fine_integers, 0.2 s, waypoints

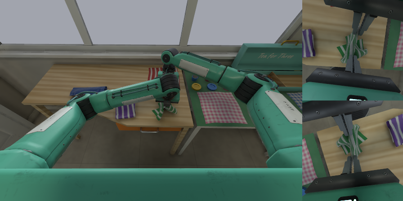R 615 -93 856, -27 2 -96, 10 100 -1, 7. L 528 -83 855, 27 -4 -96, -10 -99 1, 2. Base. Head 0 52. Camera 131 -1 1396, 61 0 -79, 0 -100 0
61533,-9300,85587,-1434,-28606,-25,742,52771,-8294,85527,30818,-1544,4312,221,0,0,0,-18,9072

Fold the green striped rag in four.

62136,-10077,85981,-2928,-28485,-239,485,53468,-8305,85829,30522,-3276,4380,0,-2,1,-1,-18,9072
